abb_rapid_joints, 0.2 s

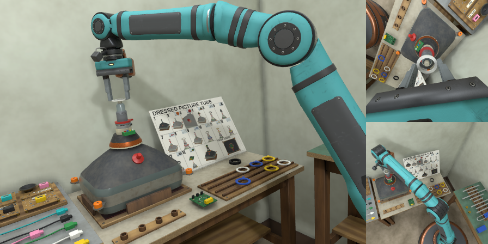R joints -35 22 61 0 97 69, 721 460 354, 0 0 -100, 55 83 0, 50. Camera -206 680 433, 88 -43 -20, -45 -89 -10
MoveAbsJ [-35.0,21.6,61.4,-0.3,96.7,68.6], vmax, fine, tool0;
g_MoveTo 49.9;

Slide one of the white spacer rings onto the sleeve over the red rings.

MoveAbsJ [-35.1,20.9,65.6,-0.6,93.2,68.7], vmax, fine, tool0;
g_MoveTo 41.8;
